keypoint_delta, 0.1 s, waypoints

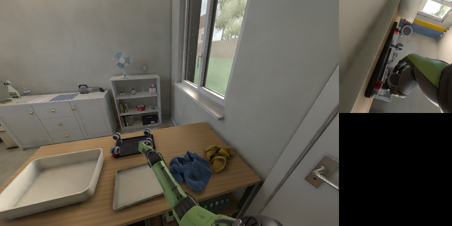R -161 593 640, 12 29 95, -98 -14 17, 41, tips 11 19 124, 23 75 125, 5 76 125, -11 43 56. Base. Head -35 28. Camera 1420, 0 46 89, 100 0 0

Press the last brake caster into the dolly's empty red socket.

R502520498490502500519509496t509542484i498477494m501479492r500500500 B500500500 E503500
